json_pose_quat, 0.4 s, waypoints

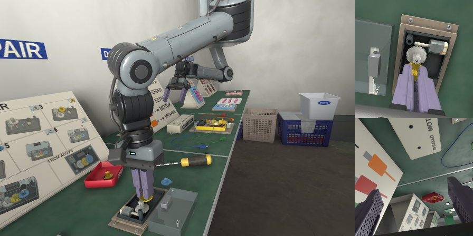R 291 49 160, 35 51 -79, -82 58 0, 94. L 385 653 48, 0 0 -100, 90 -44 0, 9. Base. Camera 309 1042 320, -3 -97 -25, -100 5 -7
{"right": {"position": [0.291, 0.049, 0.160], "rotation": [0.289, -0.434, 0.839, 0.152], "gripper": 0.094}, "left": {"position": [0.385, 0.653, 0.048], "rotation": [0.000, -0.849, -0.528, 0.000], "gripper": 0.009}, "base": [0.000, 0.000, 0.000]}

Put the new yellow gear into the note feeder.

{"left": {"position": [0.385, 0.654, 0.035], "gripper": 0.000}}
